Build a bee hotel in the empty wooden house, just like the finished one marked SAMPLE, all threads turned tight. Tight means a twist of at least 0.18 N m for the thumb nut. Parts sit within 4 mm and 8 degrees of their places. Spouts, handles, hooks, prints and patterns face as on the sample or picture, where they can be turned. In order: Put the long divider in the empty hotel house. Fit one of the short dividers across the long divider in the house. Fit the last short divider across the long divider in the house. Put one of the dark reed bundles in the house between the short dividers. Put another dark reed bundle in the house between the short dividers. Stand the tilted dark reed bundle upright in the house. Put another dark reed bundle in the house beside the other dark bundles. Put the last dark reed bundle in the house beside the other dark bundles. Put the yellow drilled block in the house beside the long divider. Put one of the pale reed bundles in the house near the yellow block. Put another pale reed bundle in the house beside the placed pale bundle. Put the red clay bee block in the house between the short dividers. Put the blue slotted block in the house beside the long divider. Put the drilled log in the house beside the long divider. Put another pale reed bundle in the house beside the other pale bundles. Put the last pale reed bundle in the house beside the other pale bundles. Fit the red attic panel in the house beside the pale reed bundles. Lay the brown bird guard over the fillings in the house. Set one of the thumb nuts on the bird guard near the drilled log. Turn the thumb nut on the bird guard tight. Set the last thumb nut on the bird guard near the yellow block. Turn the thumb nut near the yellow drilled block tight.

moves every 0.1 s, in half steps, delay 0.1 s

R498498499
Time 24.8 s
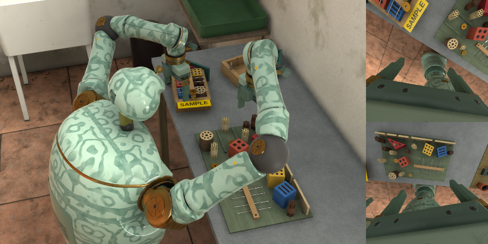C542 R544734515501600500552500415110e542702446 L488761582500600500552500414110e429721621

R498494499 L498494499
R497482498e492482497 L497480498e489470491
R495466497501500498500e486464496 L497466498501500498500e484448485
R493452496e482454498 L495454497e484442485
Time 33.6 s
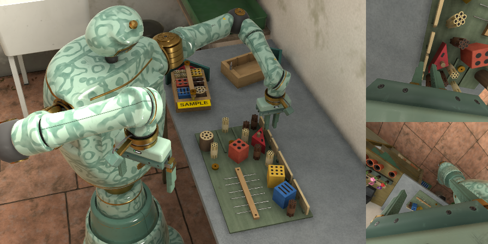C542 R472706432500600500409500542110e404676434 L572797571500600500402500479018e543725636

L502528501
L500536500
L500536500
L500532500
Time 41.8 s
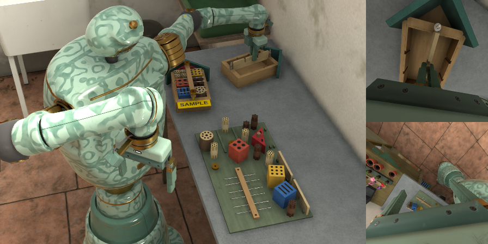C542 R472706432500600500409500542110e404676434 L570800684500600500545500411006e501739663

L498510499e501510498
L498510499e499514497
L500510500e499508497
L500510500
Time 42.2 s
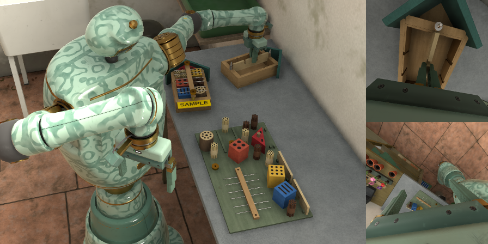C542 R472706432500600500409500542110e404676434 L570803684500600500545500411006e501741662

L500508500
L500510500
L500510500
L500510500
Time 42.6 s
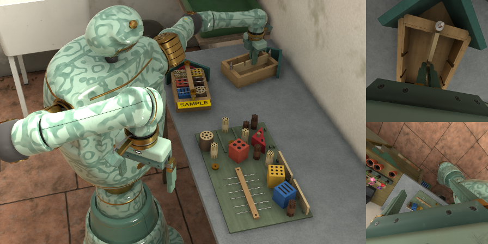C542 R472706432500600500409500542110e404676434 L570805684500600500545500411006e502741662

L498510499
L498510499
L500510500
L500510500
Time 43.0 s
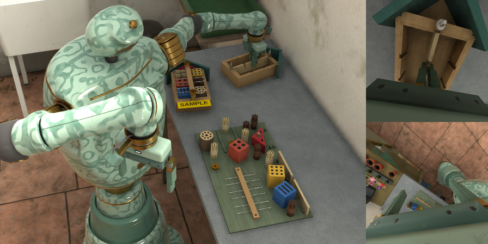C542 R472706432500600500409500542110e404676434 L570808684500600500545500411006e502742662

L500510500
L500510500
L500506500
L500500500500500500500
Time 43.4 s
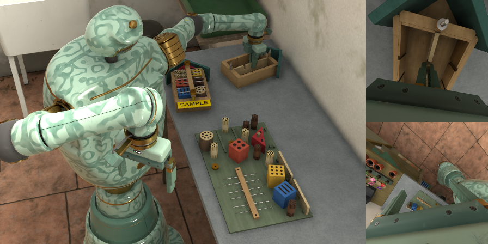C542 R472706432500600500409500542110e404676434 L570809684500600500545500411006e503743661

hold
hold
hold
hold
hold
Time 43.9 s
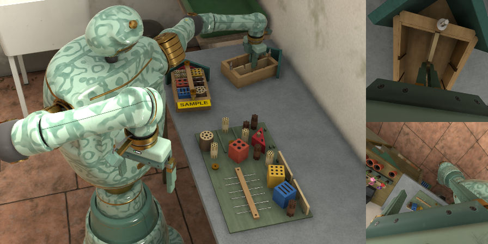C542 R472706432500600500409500542110e404676434 L570809684500600500545500411006e503743661

L500500500500500500513
hold
hold
L499500502
hold
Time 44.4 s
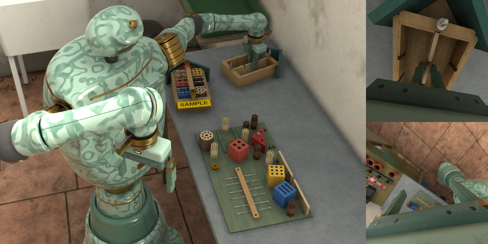C542 R472706432500600500409500542110e404676434 L571809684500600500545500411019e503743661

hold
hold
hold
L500486500
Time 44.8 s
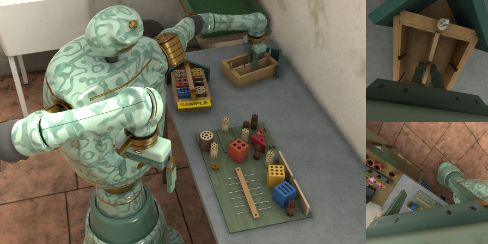C542 R472706432500600500409500542110e404676434 L570809684500600500545500411019e502743661

L500470500
L500454500
L498442499
L498434492
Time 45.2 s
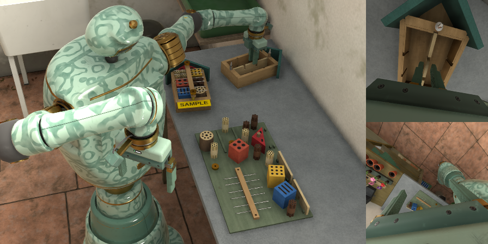C542 R472706432500600500409500542110e404676434 L571802684500600500545500411019e502740662

L500434481500502500504e491478506
L503448463500510500500e492488504
L503466445500518500500e495492504
L504480428500528500500
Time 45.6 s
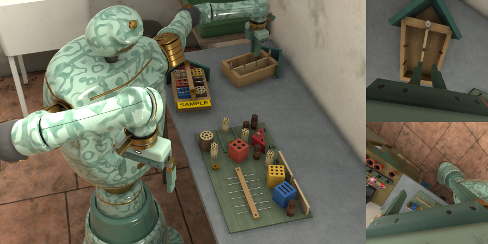C542 R472706432500600500409500542110e404676434 L571789678500600500540500408023e499735664

L505488420497534501500
L505494410499538502500
L507498399500538500500e512504496
L507500395498538499500
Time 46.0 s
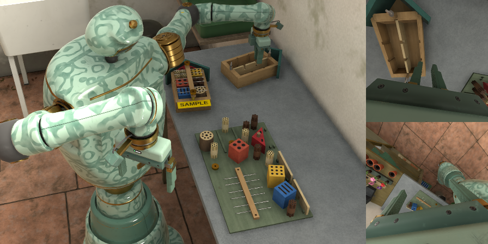C542 R472706432500600500409500542110e404676434 L572787659500600500515500401023e499733664

L507500395497538501500
L505500395499538502500
L506500393499538502500e539496488
L507500395497538501500e544502484
